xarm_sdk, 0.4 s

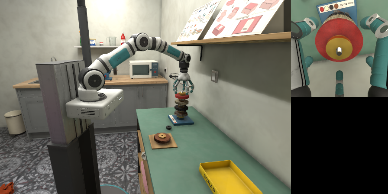R 563 480 1079, 0 0 -100, 72 69 0, 122, tips 0 -69 147, 65 -21 147, 41 56 147, -40 56 147, -65 -21 147. Base. Camera 493 -767 1413, -17 94 -30, 98 18 0
arm.set_servo_cartesian([563.3, 479.7, 1078.9, 180.0, 0.0, 133.7])
arm.set_gripper_position(654)
arm.move_thumb(0.0, -68.8, 146.8)
arm.move_index(65.5, -21.1, 146.8)
arm.move_middle(40.5, 55.7, 146.8)
arm.move_ring(-40.4, 55.7, 146.9)
arm.move_little(-65.1, -21.1, 146.7)
base.move(0.0, 0.0, 0.0)

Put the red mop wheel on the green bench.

arm.set_servo_cartesian([563.0, 479.4, 1043.9, 180.0, 0.0, 133.7])
arm.set_gripper_position(656)
arm.move_thumb(0.0, -68.5, 146.7)
arm.move_index(65.1, -21.1, 146.7)
arm.move_middle(40.7, 55.5, 146.7)
arm.move_ring(-41.0, 55.4, 146.8)
arm.move_little(-65.5, -21.2, 146.7)
base.move(0.0, 0.1, 0.0)
